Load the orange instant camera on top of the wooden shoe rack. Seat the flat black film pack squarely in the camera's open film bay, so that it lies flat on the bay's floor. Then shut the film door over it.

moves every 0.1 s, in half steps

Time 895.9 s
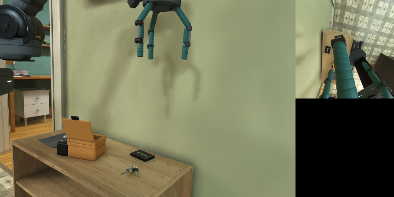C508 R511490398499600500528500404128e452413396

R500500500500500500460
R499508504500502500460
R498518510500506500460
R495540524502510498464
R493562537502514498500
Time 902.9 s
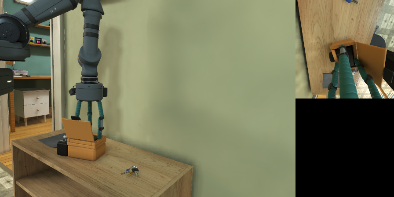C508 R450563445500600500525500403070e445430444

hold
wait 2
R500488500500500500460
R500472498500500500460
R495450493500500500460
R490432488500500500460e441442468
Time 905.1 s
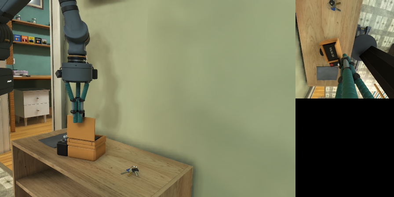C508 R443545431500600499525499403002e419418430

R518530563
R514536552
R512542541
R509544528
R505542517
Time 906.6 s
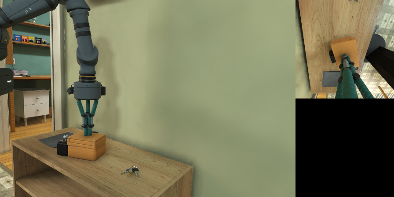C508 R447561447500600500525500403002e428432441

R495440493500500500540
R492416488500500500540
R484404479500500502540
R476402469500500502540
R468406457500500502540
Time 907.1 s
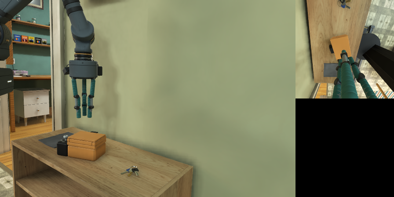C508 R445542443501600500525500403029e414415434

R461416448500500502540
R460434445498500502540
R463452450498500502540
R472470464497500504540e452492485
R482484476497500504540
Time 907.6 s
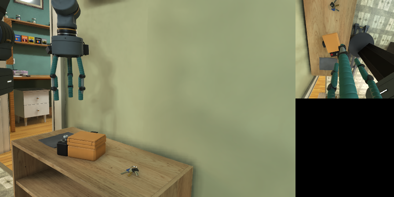C508 R435523430501600501525500403078e395406424

R490494488498500502540
R499498496498500500540
hold
R500500500500500502500
hold
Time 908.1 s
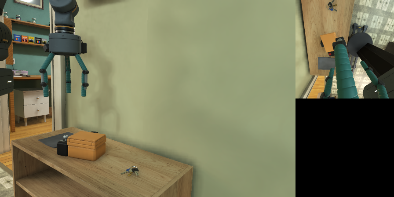C508 R434522428500600500525500403123e393406424

hold
hold
hold
hold
hold
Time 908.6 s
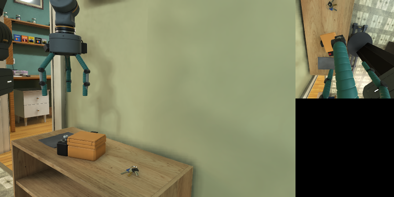C508 R434523428500600500525500403127e393406424

hold
hold
hold
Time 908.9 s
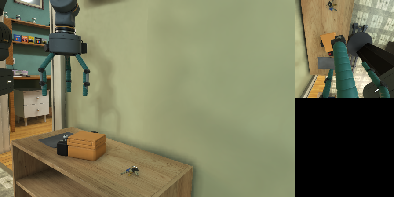C508 R434523428500600500525500403127e393406424

hold
hold
hold
hold
hold
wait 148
done
